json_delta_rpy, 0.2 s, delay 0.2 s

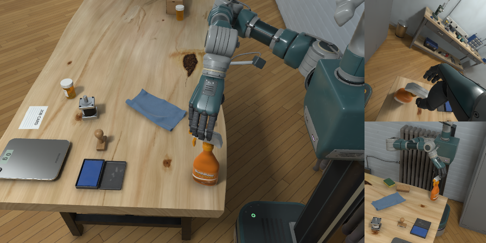R 390 52 250, -1 0 -100, 30 96 -1, 57, tips 15 11 124, 21 83 125, 4 84 125, -12 84 122, -27 82 111. Camera 444 617 841, 3 -70 -71, -100 -4 0

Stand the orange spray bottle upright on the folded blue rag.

{"arm": {"position": {"x": -0.3, "y": 0.1, "z": -12.2}}}
